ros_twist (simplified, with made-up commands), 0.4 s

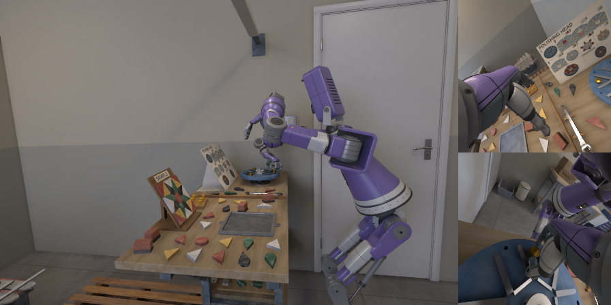R 407 -393 74, 0 1 -100, -92 39 0, 18, tips 17 24 107, 17 70 107, 6 43 74, -10 40 66. L 479 -79 343, 0 0 -100, -100 0 0, 96, tips 15 12 123, 21 -106 124, 4 -106 125, -13 -107 122. Base. Camera 320 1394 480, 21 -97 -15, -98 -21 -5

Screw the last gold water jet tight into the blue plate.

right_twist: {linear: {x: -0.002, y: -0.001, z: -0.001}, angular: {x: 0.01, y: 0.00, z: 1.46}}
right_gripper: {position: 0.018}
right_thumb: {thumb_x: 0.000, thumb_y: 0.000, thumb_z: 0.000}
right_index: {index_x: 0.000, index_y: 0.000, index_z: 0.000}
right_middle: {middle_x: 0.000, middle_y: 0.000, middle_z: 0.000}
right_ring: {ring_x: 0.000, ring_y: 0.000, ring_z: 0.000}
left_twist: {linear: {x: 0.000, y: 0.000, z: 0.000}, angular: {x: 0.00, y: 0.00, z: 0.00}}
left_gripper: {position: 0.096}
left_thumb: {thumb_x: 0.000, thumb_y: 0.000, thumb_z: 0.000}
left_index: {index_x: 0.000, index_y: 0.000, index_z: 0.000}
left_middle: {middle_x: 0.000, middle_y: 0.000, middle_z: 0.000}
left_ring: {ring_x: 0.000, ring_y: 0.000, ring_z: 0.000}
cmd_vel: {linear: {x: 0.000, y: 0.000}, angular: {z: 0.000}}
